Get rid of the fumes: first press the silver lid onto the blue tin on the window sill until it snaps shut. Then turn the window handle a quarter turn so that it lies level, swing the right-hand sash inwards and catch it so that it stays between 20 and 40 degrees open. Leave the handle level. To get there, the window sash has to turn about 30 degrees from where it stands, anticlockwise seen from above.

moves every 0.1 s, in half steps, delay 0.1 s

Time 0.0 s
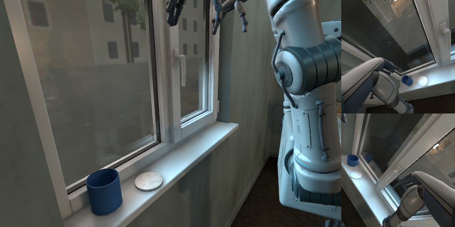C517 R556482449500600500406500535093t515490622i521603619m504605623r487605619l472601598e620508454 L514481382500600500594500465093t515510622i521397619m504395623r487394619l472398598e563510343

hold
Lt500502500i500498499m500499500
Lt500509498i500490495m500494497r500497499l500499500
Lt498518493i500480488m500485491r500494497l499494496
Lt500522487i500476482m500479485r500481488l499489492
Lt502518486i500484486m500480485r500476482l498483485
Lt500510489m500489490r500482485l498485484
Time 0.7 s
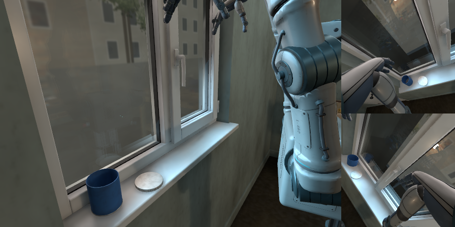C517 R556482449501600500406500535093t515490622i521603619m504605623r487605619l472601598e620508454 L514481382500600500594500465093t515533611i521372603m504374609r487377609l471388590e563510343

Lt500504494i500497496m500494493r500491491
Lr500497496
Lt500499500i500501500m501500500r500501500
L496516499499504502500t500491507i500507506m500510509r500506505l501504505
L490542500495512504500t500491508m500506506r500506506l501503504
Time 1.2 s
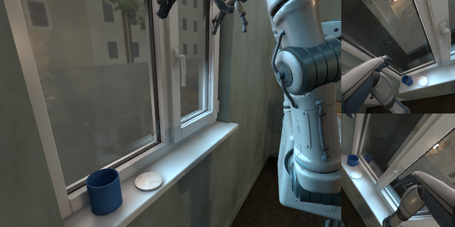C517 R556482450500600500406500535093t515490622i521603619m504605623r487605619l472601598e620508454 L514483382500600499593500464093t515535607i521372601m504371606r487370602l469378580e562510341

L482568497494520505500t500493505i500504503m500501501r500506506l501504504
L477588498494524508500t500498501i500505504m500504503r500504504l501504504e438556404
L477598501493528510500t500498502i500504504r500505504e434568414
L478602504492528511500t500498503l500501501e441572428
L478600507490528510500t500491506i500502501m500501500r500502501l500501501e447572443
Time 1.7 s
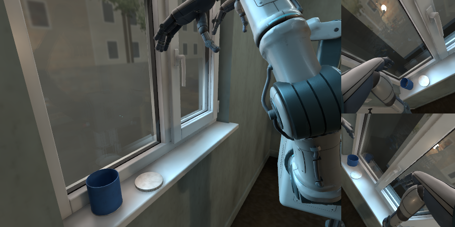C517 R556482449501600500406500535093t515490622i521603619m504605623r487605619l472601598e620508454 L508506382489599494583506444093t515527613i521380608m504379612r487378609l471384586e547525317

L478600507490530510500t501480509i500507503m500504501
L475600507490530510500t500497501i500503502m500501501
L474602506492528511500t500496501i500505503m500502502
L473600507493528510500t500496501i500505502m500502501
L474598509491528509500t500509496i500497498m500499500
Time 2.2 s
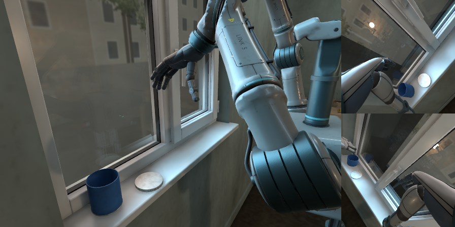C517 R556482449501600500406500535093t515490622i521603619m504605623r487605619l472601598e621508454 L501533384476597490564508424093t515515620i521386612m504381614r487379609l471385587e538545305

L475598511490530510500e485568472
L472598512492530511500
L469596512493528510500
L470596515493528510500i500499500
L470596518493528510500
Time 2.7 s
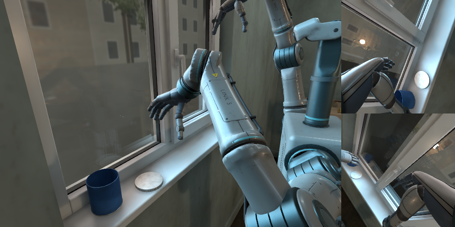C517 R556482449501600500406500535093t515490622i521603619m504605623r487605619l472601598e620508454 L493557387465593490543507410093t515526615i521381609m504380613r487379609l471385587e536558299

L470594518493528510500
L467596518492528511500
L465594522494528513500
L467588523495526511500
L469580522493524510500
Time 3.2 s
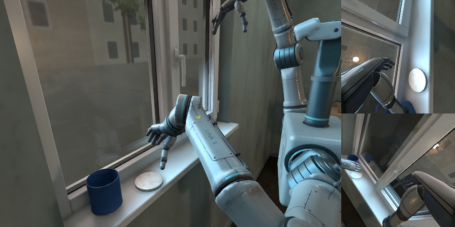C517 R556482449501600500406500535093t515490622i521603619m504605623r487605619l472601598e620508454 L483585393452588495515502401093t515526615i521381609m504380613r487379609l471385587e537569295

L474566519494520508500
L478550517497516508500
L486532510498510506500
L495512504499504502500
hold
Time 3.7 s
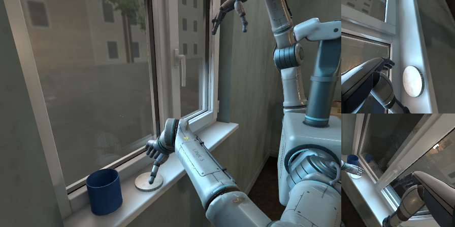C517 R556482449501600500406500535093t515490622i521603619m504605623r487605619l472601598e620508454 L478596396447585498503499400093t515526615i521381609m504380613r487379609l471385587e535571296

hold
L499502502i500502501m500501501l500498498
L490514507500500493500t500494502i500506504m500505504r500504503l501501501
L481528516502500484500l501501501
L479544519501500478500r500504503l501505506
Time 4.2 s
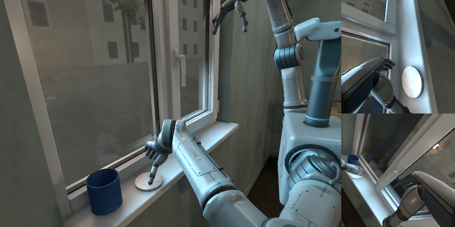C517 R556481449500600500406500535093t515490622i521603619m504605623r487605619l472601598e620508454 L477598398450587498503499400093t515524616i521384612m504383615r487381611l471384587e534570297

L480552518500500476500t500495502i500502501m500502500r500503502e475506524
L486550512501500481500t500499500i500500501l500501501
L494538505501500491500t500497501i500502501m500502501l500501501
L499526502t500491503i500505502m500503502
L502518501t500501499i500499499m500499500
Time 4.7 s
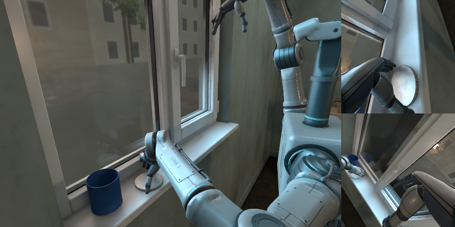C517 R556482449501600500406500535093t515490622i521603619m504605623r487605619l472601598e620508454 L474611401465593498503499400093t515517618i521389614m504387618r488385613l472388591e529572302

L500510500
Lt500506498
hold
Lt500503499
Lt501498501i500506504m500505504r500505503l500505504
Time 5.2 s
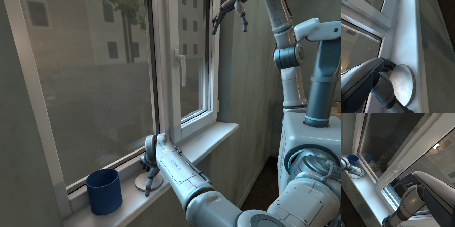C517 R556482450501600500406500535093t515490622i521603619m504605623r487605619l472601598e620508454 L474612401464593498503499400093t514520617i521386613m504385617r488385613l472389591e529572302

Lt501488505i500512506m500512506r500511506l500511508
Li500512506m500512505
Li500512505m500512502r500510503l500507505
L500504500m500503501r500508501l500504502
Lt501495502i500503502m500502501l500503502
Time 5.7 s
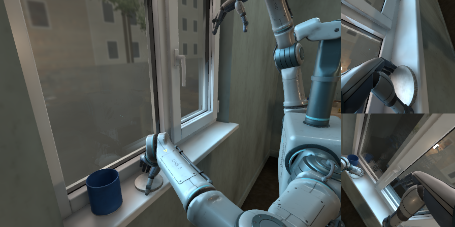C517 R556481449500600500406500535093t515490622i521603619m504605623r487605619l472601598e620508454 L474612401464593498503499400093t514515620i521397619m504398622r488399619l472401600e529572302

Lt501497500i501501500m500504501r500504500l500503502
Lt501482503i500508502m500509501
Lt502467502i500516503m500513500
Lt503462502i500519504m500514501
Lt503463501i500520504m500517500r500501500l500501501
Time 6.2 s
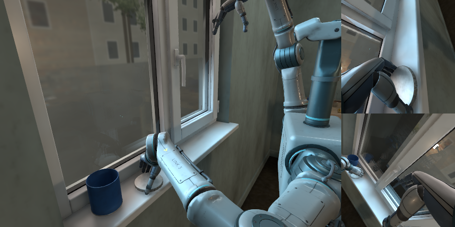C517 R556481449500600500406500535093t515490622i521603619m504605623r487605619l472601598e620508454 L474611401464593498503499400093t513511621i521398619m504398623r488403619l472404601e529572302

Lt504463501i500521504m500518500r500502500l500502501
hold
Li499521504m501518500
L499506502
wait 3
L499504502
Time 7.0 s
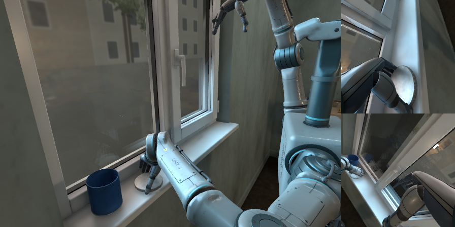C517 R556481449500600500406500535093t515490622i521603619m504605623r487605619l472601598e620508454 L474611401464593498503499400093t513511622i521398620m504399623r488405619l472406602e529571303

L499490502
L497470500
L497436498500502500500
L498410496500506500500t500464500
L493400493500508500500
L485404487500510497500
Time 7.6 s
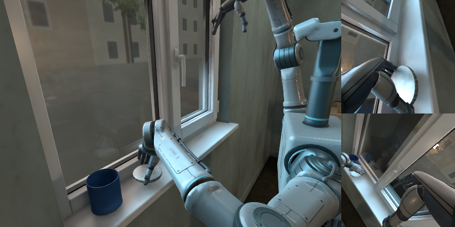C517 R556482449501600500406500535093t515490622i521603619m504605623r487605619l472601598e620508454 L473596400464593499500499400093t516510622i521398619m504399623r488405619l472406602e529567304

L472412477500512497500t498464500i499522504e489480519
L457420467501512498500
L444442455501512498500
L433458445500512497500t499465500m501519500
L425482439498510499500
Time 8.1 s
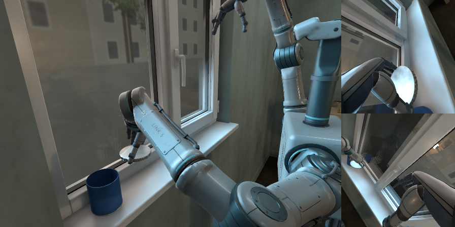C517 R556482450501600500406500535093t515490622i521603619m504605623r487605619l472601598e621508455 L462576392467594503489499401093t514510622i521397619m504398622r488405619l472406602e526562310

L425502439500510500500
L433516445500510500500
L445522456500508500500
L460522469498506499500
L473518479
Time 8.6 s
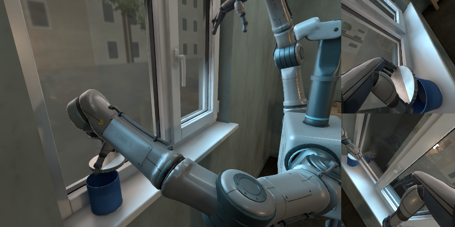C517 R556482449501600500406500535093t515490622i521603619m504605623r487605619l472601598e621508455 L445578377469595506479499402093t514510622i521397619m504398622r488405619l472406602e522561316

L488510489
hold
hold
L500500500
L500502500t499466500m502520500
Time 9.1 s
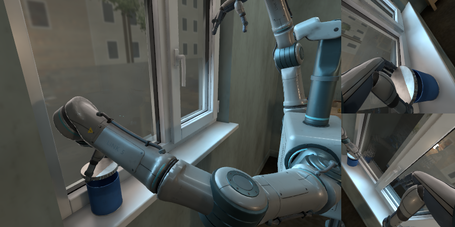C517 R556482449501600500406500535093t515490622i521603619m504605623r487605619l472601598e621508455 L443580375469595506479499402093t514510622i521397619m504398622r488405619l472406602e522562317

L502512501502500501500e500514493
L503522500
L502528497503500500500
L503526500
L502524501
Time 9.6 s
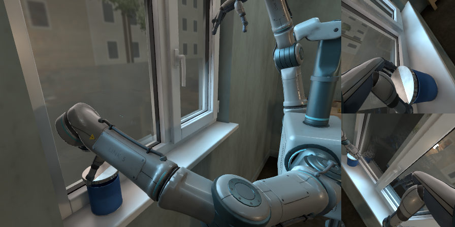C517 R556481449500600500406500535093t515490622i521603619m504605623r487605619l472601598e620508454 L443585375469595507479500402093t513510622i522397619m505398622r488405619l472406602e522565314

L499518502
hold
L500502500
Lt501467500i498523504
hold
L500502500
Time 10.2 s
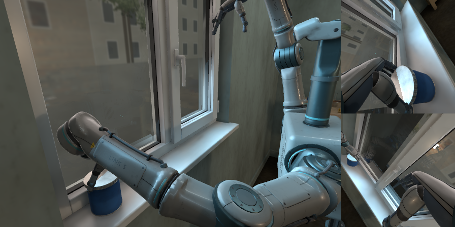C517 R556482449501600500406500535093t515490622i521603619m504605623r487605619l472601598e620508454 L443588375469595507479500402093t514510622i521397619m505398622r488405619l472406602e522566313

L500514500
L500528500
L500540500
L498548499t503467501m501521501
L496550499498502496500t505462500i501521504m500517501r500506501
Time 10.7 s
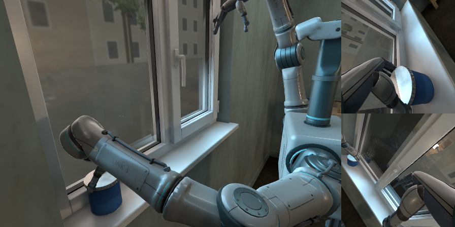C517 R557481449500600500406500535093t515490622i521603619m504605623r487605619l472601598e620508454 L444590375467594509479502402093t509510621i519397619m504398622r487403619l472406602e523567312

L493548500496502495500
L493546500
L493546500
L492548501
hold
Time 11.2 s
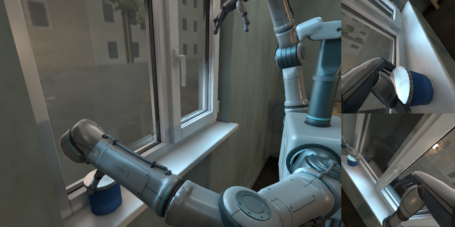C517 R557481449500600500406500535093t515490622i521603619m504605623r487605619l472601598e620508454 L444591375468594510479504402093t509510621i518397619m503399622r486403619l472406602e523568311

hold
hold
L492532501
L492516501
L492506501
L494496501
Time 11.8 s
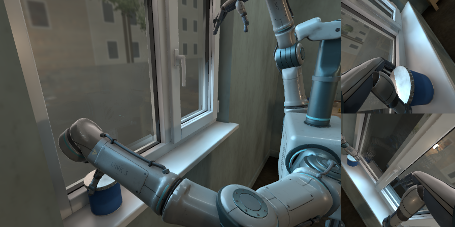C517 R556482449500600500406500535093t515490622i521603619m504605623r487605619l472601598e620508454 L444590375469595509478502402093t513510622i520397619m504399622r487404619l472406602e523567312

L497494500
L498492499t498462499r501505501
L500492500
Lt497462499
hold
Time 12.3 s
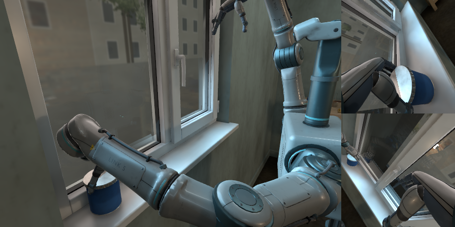C517 R556481449501600500406500535093t515490622i521603619m504605623r487605619l472601598e620508454 L443589375469595508478501402093t514510622i521397619m505398623r487404619l472406602e523566313

hold
L500506500502500501500t498462499r501505501
L501510498504500501500
hold
L500502500501500498500
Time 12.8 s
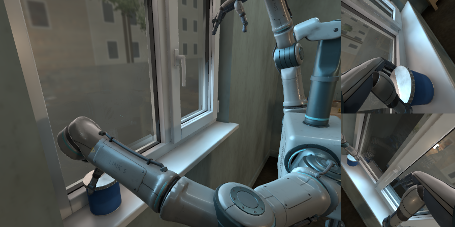C517 R556481449501600500406500535093t515490622i521603619m504605623r487605619l472601598e620508454 L443590375469595509478503402093t512510622i521397619m505398623r487403620l472406602e523567312

hold
hold
L500502500
hold
hold
L500504500
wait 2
R496506499500504503500t500512500i500489503m500488500r500488500l500492504 Lt499481502i500511503m500509501r501503500
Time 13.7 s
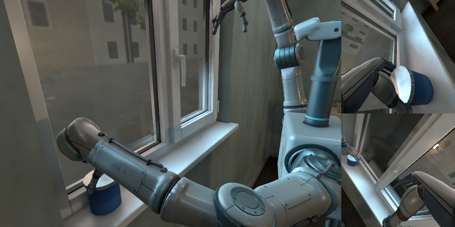C517 R556481449500600500406500535093t515490622i521603619m504605623r487605619l472601598e620508454 L444590375469595510479503402093t511510622i521397619m505398623r487403620l472406602e523567312

R490510500500508507500 Lt501500500i501500500m500501500r500501500
R487516501499514512500t500511500i500490503m500489500r500489499l500492504 Lt500502499i500498499m500498500r500498500l500498499
R483520500497518515500t500512500i500491502m500489500r500490499l501493503 Lt500504498i500494497m500496500r500497501l500497498
R478526497496522519500t500511500i500485501m500488500r500489500l501493503 Lt500506496i500490494m500487494r500490498l500489493
R474530499497526522500t500510500i500489501m500488500r500487500l501491503 L500498500t503515492i500485489m500485491r501481492l499480485
